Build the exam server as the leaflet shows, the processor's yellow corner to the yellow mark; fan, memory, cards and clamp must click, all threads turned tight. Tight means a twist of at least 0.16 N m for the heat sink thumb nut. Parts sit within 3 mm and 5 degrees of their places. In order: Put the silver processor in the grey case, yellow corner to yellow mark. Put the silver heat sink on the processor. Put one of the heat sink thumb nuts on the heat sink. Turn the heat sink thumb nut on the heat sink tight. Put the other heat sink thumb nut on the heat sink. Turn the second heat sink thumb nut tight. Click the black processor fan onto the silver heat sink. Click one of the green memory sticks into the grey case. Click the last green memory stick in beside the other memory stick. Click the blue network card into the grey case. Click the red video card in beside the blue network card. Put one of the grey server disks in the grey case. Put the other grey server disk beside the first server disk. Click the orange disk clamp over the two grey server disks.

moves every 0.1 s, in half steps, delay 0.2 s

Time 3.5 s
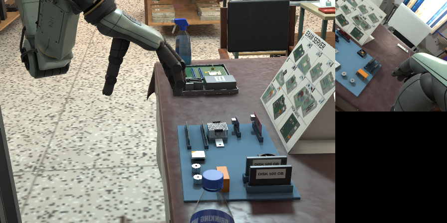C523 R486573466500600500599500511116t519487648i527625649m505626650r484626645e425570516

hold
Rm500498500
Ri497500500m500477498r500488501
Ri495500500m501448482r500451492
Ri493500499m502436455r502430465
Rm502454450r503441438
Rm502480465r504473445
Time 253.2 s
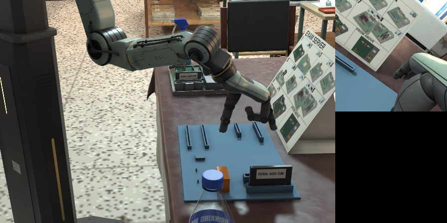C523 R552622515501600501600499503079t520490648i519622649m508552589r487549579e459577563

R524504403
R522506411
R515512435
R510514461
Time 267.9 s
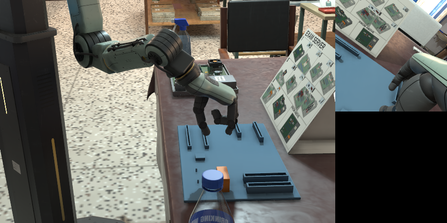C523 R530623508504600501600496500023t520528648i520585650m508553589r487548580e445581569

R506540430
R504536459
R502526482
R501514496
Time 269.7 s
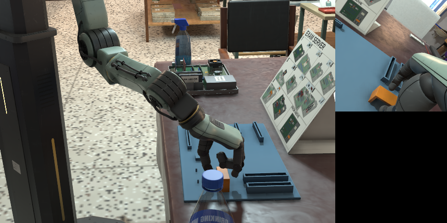C523 R531639491505600500600495498022t520528648i520584650m508553589r487548580e451577558

Rt500503500i500495500
Rt500503500i500495500
Rt500503500i500495500
Rt500504500
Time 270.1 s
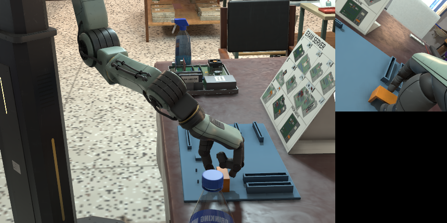C523 R531639491505600500600495498014t519533648i521577650m508553589r487548580e451577558

Rt501507499i502492498r500500499
Rt502522493i504477491m500500497r500500497
Rt504535486i507464483m500499496r500500496
Rt505539483i507462481m500500496
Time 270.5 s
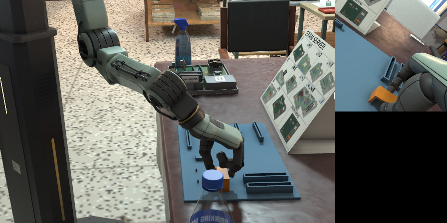C523 R531639491505600500600495498010t519535649i521574650m508553589r487548579e451577558

Rt505540483m500500496r500500496
Rm500500496
Ri507462481m500500496r500500497
Rm500500496r500501497
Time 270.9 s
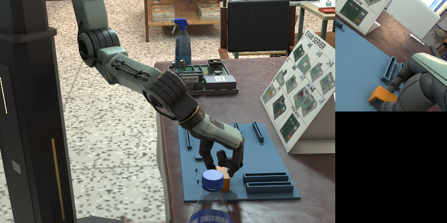C523 R531639491505600500600495498009t519536648i521574650m508553583r487549574e451577558

hold
Rm500500497r500501497
Rm500500497r500501497
hold
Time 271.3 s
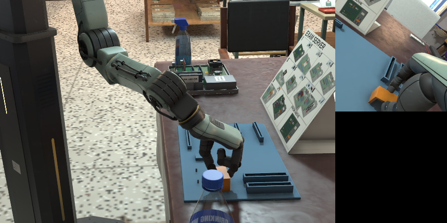C523 R531639491505600500600495498009t518536648i522574650m508553579r487550571e451577558

Rt507539483m500501498r500501498
hold
hold
R501480503
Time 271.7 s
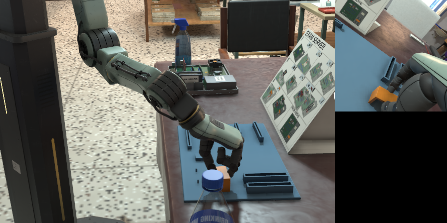C523 R531639491505600500600495498009t519536648i522574650m508554576r487551568e451577558

R500458507
R498444528
R494438552
R492440572
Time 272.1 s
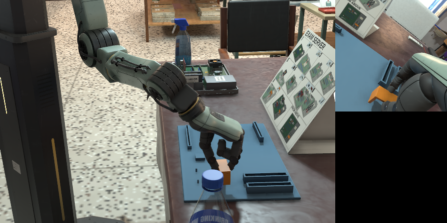C523 R531631494505600500600495498009t519536648i522574650m508554576r487551568e449578561

R493448585
R493456592
R493462596502498501500
R492468598
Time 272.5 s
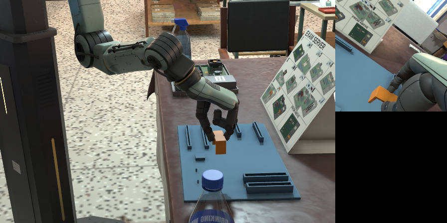C523 R530619512505600499600495498009t519536648i522574650m508554576r487551568e443582573

R492472598
R492474598
R492476598
R491478600
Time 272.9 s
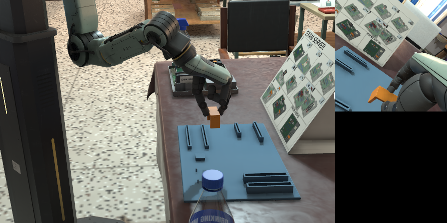C523 R528611537504600499600496499009t519536648i522574650m508554576r487551568e435584585

R491480600
R492482601502498501500
R492484601
R492486598
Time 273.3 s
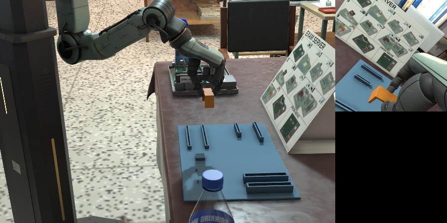C523 R526607559504600499600496499009t519536648i522574650m508554576r487551568e425585593

R492488598503498499500t508539483i507462482r500501500
R493490596
R492490594
R492492591
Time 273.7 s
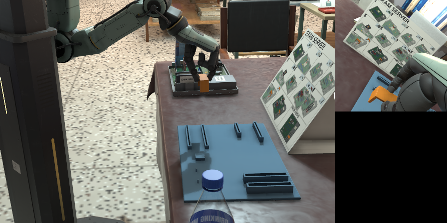C523 R524604581504600499600496500009t522536648i521574650m508554576r487552568e416584594

R494494588
R494496588
R492496586t503538483
R491496588
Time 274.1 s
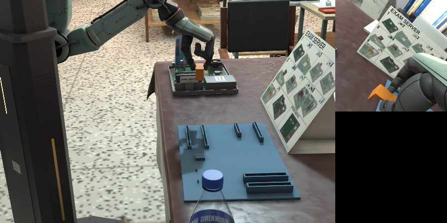C523 R523603598504600499600496500009t523536648i521574650m508554576r487552568e412583589

R493498589
R494502588502498501500
R495504590
R494504595
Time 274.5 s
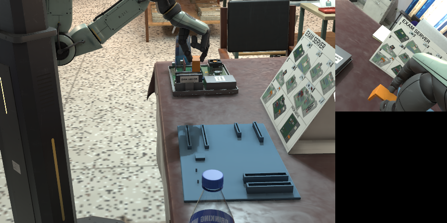C523 R521603621504600499600496500009t522537648i521574650m508554576r487552568e416584585

R492510598503498499500
R491512600
R492518598502498501500
R493526596t502538484i508461481
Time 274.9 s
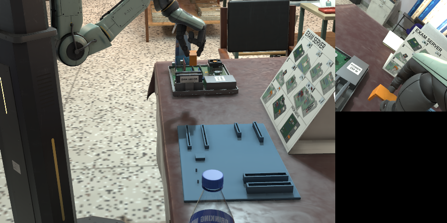C523 R519605643505600500600495501009t522537648i521574650m508554576r487552568e425585587

R493538585
R494548570
R496548545
R498540518
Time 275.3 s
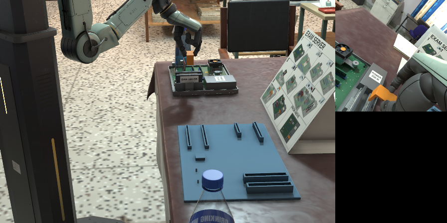C523 R517614661504600500600496501009t521537648i521574650m508554576r487552568e432585593

R501524503
hold
hold
hold
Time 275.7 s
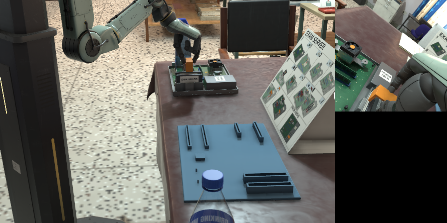C523 R517619662504600500600496501009t521537648i521574650m508554576r487552568e431585593

R498502499500496500500
R498502499500494500500
R498502499500494500500
R500502500498494499500
